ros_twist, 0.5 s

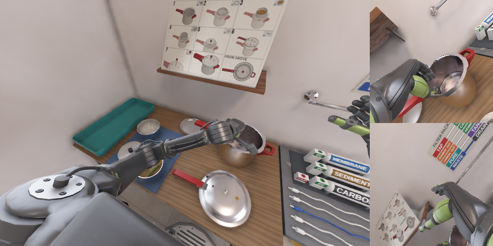R 457 -206 474, 59 79 16, 79 -61 10, 96, tips 15 -12 123, 21 106 124, 4 106 125, -13 107 122, -28 104 102. L 530 -13 204, 32 -10 -94, -90 28 -33, 21, tips 15 -29 125, 21 -65 125, 4 -64 125, -13 -65 122, -27 -67 110. Base. Head 26 44. Camera 97 34 645, 65 32 -69, 44 -90 0

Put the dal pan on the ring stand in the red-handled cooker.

right_twist: {linear: {x: 0.000, y: 0.001, z: 0.000}, angular: {x: 0.00, y: 0.00, z: 0.00}}
right_gripper: {position: 0.096}
right_thumb: {thumb_x: 0.000, thumb_y: 0.000, thumb_z: 0.000}
right_index: {index_x: 0.000, index_y: 0.000, index_z: 0.000}
right_middle: {middle_x: 0.000, middle_y: 0.000, middle_z: 0.000}
right_ring: {ring_x: 0.000, ring_y: 0.000, ring_z: 0.000}
right_little: {little_x: 0.000, little_y: 0.000, little_z: 0.000}
left_twist: {linear: {x: -0.119, y: 0.144, z: -0.038}, angular: {x: 0.00, y: 0.04, z: 0.69}}
left_gripper: {position: 0.021}
left_thumb: {thumb_x: 0.000, thumb_y: 0.000, thumb_z: 0.000}
left_index: {index_x: 0.000, index_y: 0.000, index_z: 0.000}
left_middle: {middle_x: 0.000, middle_y: 0.000, middle_z: 0.000}
left_ring: {ring_x: 0.000, ring_y: 0.000, ring_z: 0.000}
left_little: {little_x: 0.000, little_y: 0.000, little_z: 0.000}
cmd_vel: {linear: {x: 0.000, y: 0.000}, angular: {z: 0.000}}
head: {pan: 0.00, tilt: 0.00}
